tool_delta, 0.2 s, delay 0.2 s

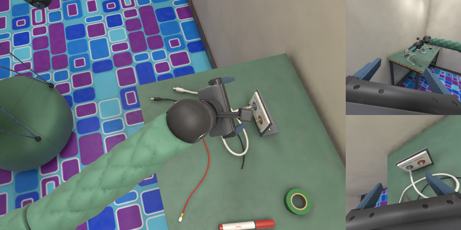R 156 620 307, 61 62 49, 27 42 -87, 110. L -244 479 755, 77 7 -63, -63 22 -75, 110. Base. Camera 731, 0 91 40, 100 0 0

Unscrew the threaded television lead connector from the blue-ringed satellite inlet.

R499522500497499504500 L500500500500500500500 B500500500
